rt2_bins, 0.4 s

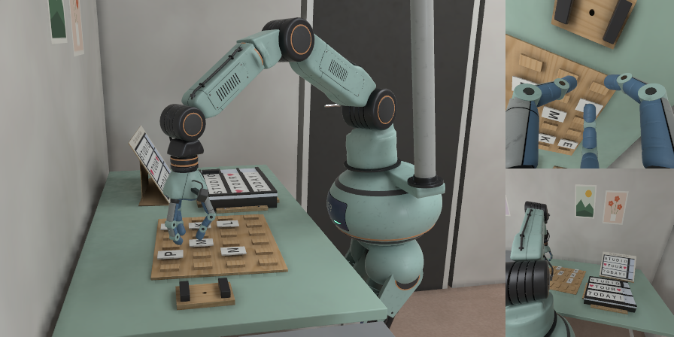R 537 290 114, 0 0 -100, 98 -19 0, 41, tips 0 -27 147, 26 14 146, -25 15 146. Base. Camera 612 1329 541, -20 -94 -26, -98 21 0

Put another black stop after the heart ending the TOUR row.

0 138 177 118 127 127 157 181 128 128 128 128 128 128 128 128 128 128 128 128
